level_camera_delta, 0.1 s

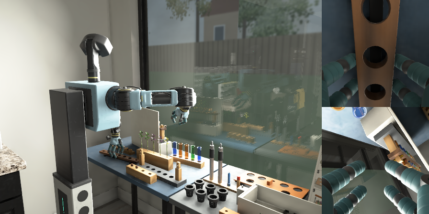R 105 387 1642, -24 70 67, -94 -33 1, 23, tips 19 -20 131, 19 19 131, -19 19 131, -19 -20 131. L -324 646 1715, 0 100 0, 58 0 81, 38, tips 19 27 130, 19 -27 131, -19 -27 131, -19 27 130. Base. Camera 673, 0 18 98, 100 2 0

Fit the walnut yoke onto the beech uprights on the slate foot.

R500500500500500500499t500500500i500500500m500501501 L500497500500500500485t500488497i500519494m500518495r500482495
